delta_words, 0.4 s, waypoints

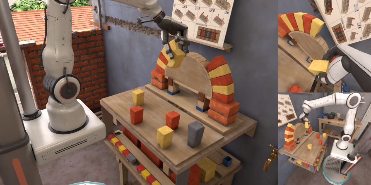R 191 353 1090, 21 89 -40, 84 5 55, 50, tips 21 30 176, 34 101 178, 9 101 178, -14 61 79, -31 59 72. Base. Camera 709, 0 46 89, 100 1 0

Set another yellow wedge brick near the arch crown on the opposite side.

R right 134 up 40 near 1 tipaway 8 ccw 1 tipleft 3 close 15t502533491i498482496m500486495r500500500l501500501 B500500500
